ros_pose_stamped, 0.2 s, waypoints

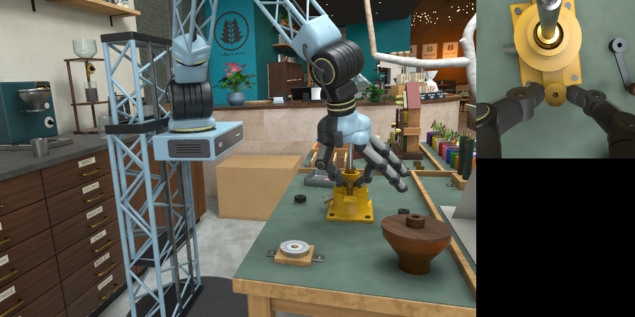R 564 -261 107, 11 29 -95, 98 -21 5, 21, tips 0 -24 175, 30 114 165, 0 21 177, -30 114 166. Camera 544 -1109 349, -28 94 -21, 96 27 -6
pose: {position: {x: 0.5644, y: -0.2609, z: 0.1070}, orientation: {x: -0.765, y: -0.624, z: -0.136, w: 0.080}}
gripper: {position: 0.0213}
thumb: {thumb_x: 0.0000, thumb_y: -0.0236, thumb_z: 0.1747}
index: {index_x: 0.0303, index_y: 0.1144, index_z: 0.1654}
middle: {middle_x: 0.0000, middle_y: 0.0210, middle_z: 0.1771}
ring: {ring_x: -0.0303, ring_y: 0.1140, ring_z: 0.1655}

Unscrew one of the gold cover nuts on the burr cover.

pose: {position: {x: 0.5669, y: -0.2603, z: 0.1059}, orientation: {x: -0.599, y: -0.785, z: -0.113, w: 0.110}}
gripper: {position: 0.0064}
thumb: {thumb_x: 0.0000, thumb_y: -0.0065, thumb_z: 0.1682}
index: {index_x: 0.0303, index_y: 0.1064, index_z: 0.1704}
middle: {middle_x: 0.0000, middle_y: -0.0048, middle_z: 0.1658}
ring: {ring_x: -0.0303, ring_y: 0.1060, ring_z: 0.1705}
